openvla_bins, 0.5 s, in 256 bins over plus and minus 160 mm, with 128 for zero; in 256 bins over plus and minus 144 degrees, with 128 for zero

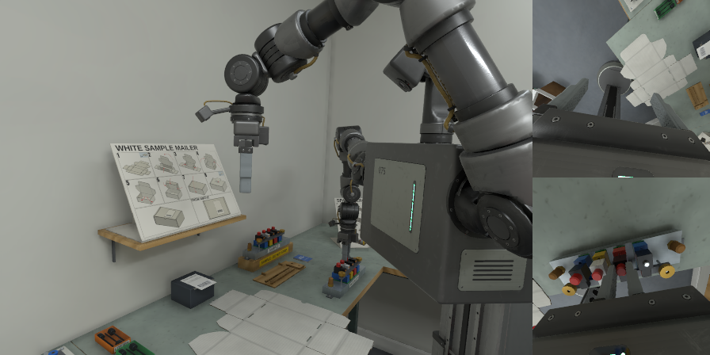R 349 349 1366, -4 99 12, 58 -8 81, 17. L -44 9 636, -3 99 12, -8 -12 99, 110. Camera 605, 3 -99 -12

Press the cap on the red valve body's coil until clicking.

128 127 128 128 128 128 62 128 128 128 128 128 128 255
